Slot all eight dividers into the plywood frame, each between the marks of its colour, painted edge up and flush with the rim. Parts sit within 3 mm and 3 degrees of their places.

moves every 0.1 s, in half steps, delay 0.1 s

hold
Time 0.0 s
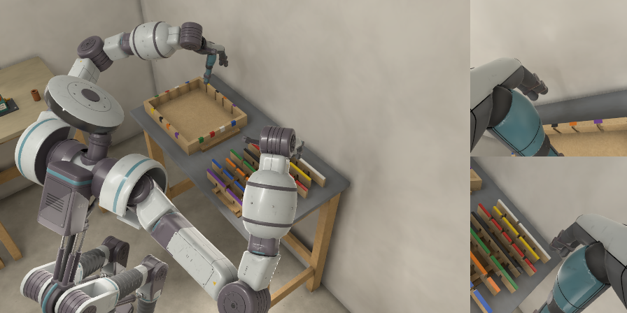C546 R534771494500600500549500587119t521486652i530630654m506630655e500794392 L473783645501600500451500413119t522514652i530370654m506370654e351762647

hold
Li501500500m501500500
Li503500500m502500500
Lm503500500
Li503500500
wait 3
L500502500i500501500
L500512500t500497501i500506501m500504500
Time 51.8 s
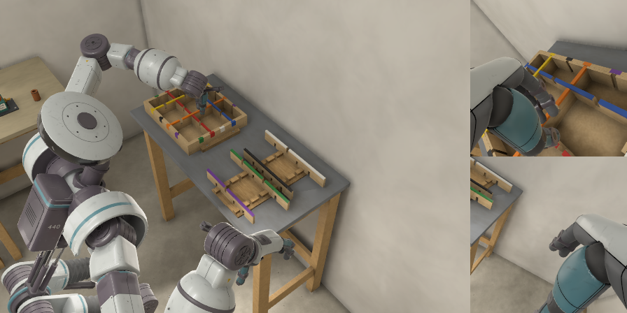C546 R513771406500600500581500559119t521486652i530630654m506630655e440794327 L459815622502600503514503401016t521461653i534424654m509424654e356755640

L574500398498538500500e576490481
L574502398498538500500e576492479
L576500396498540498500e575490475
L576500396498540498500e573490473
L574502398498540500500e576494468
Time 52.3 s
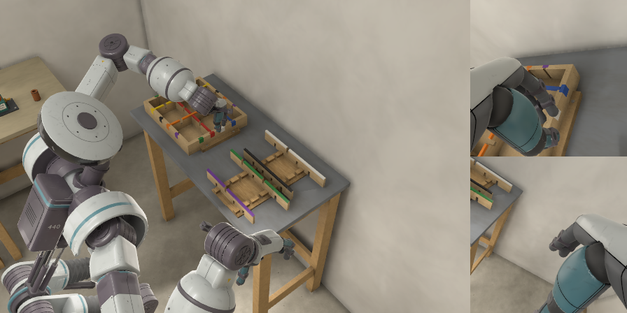C546 R513771406500600500581500559119t521486652i530630654m506630655e440794327 L479815593502600502478502402016t521461653i534424654m509424654e377752634

L574502398498538500500e576498467
L576502398498538498500e575498463
L576500398498538498500e573500461
L576500398498540498500e574500455
L576500398498540498500e572502453
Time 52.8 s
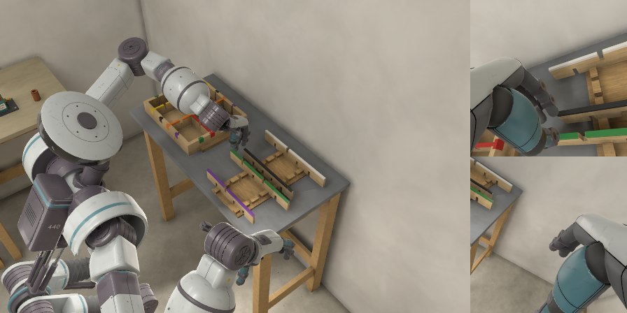C546 R513771406500600500581500559119t521486652i530630654m506630655e440794327 L498815566501600500445501416016t521460653i534424654m509424654e398750624

L574500400498538498500e570504451
L566500413498534498500e557506459
L554502429498528498500e547510465
L539500450498520498500e533508475
L527500466498514498500
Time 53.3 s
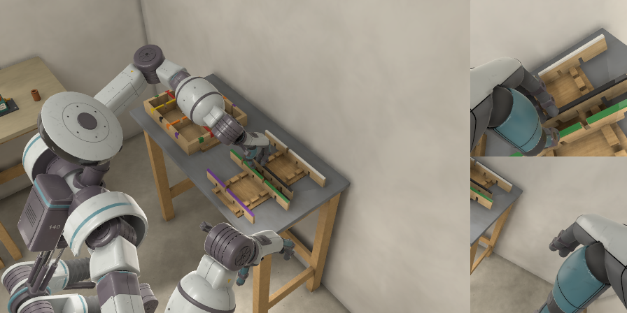C546 R513771406500600500581500559119t521486652i530630654m506630655e440794327 L515816542501600500423500437016t521461653i534424654m509424654e415751612

L514498484
hold
hold
hold
L499512504
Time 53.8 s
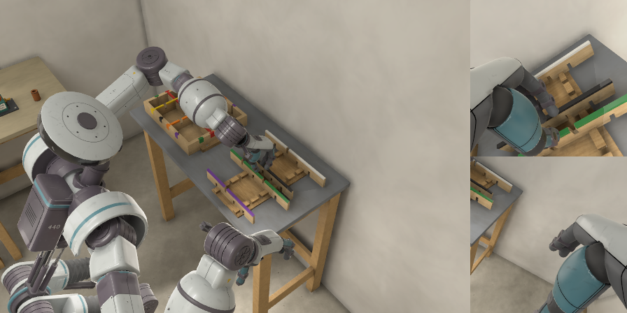C546 R513771406500600500581500559119t521486652i530630654m506630655e440794327 L517816539501600499420500440016t521461653i534424654m509424654e418752609

L497526509
L494538511
L494542511e497518509
L495538509
L497530505
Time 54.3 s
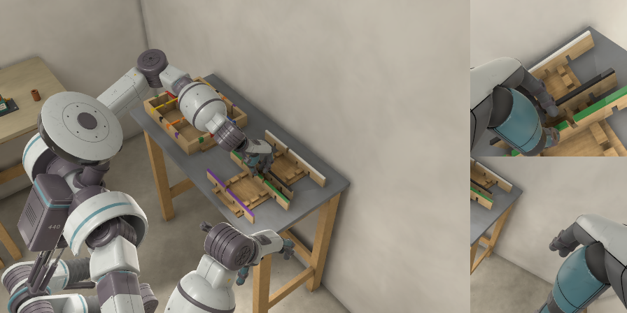C546 R513771406500600500581500559119t521486652i530630654m506630655e440794327 L516824541501600499420500440016t521460653i534424654m509424654e417756611

L498520498
L495512497
L493506495
L491504495
L493508495
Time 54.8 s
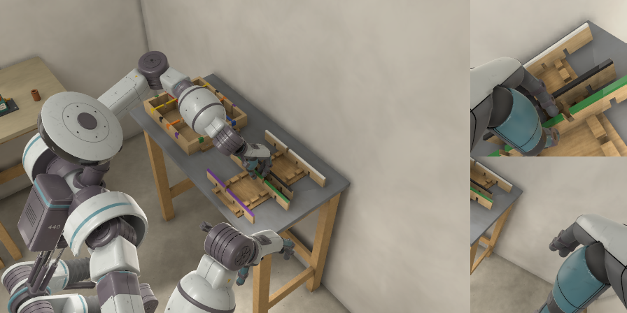C546 R513771406500600500581500559119t521486652i530630654m506630655e441794327 L515828541501600499420500440016t521461653i534424654m509424654e417759612

L498512498
L500514500
L500510500
L500506500
hold
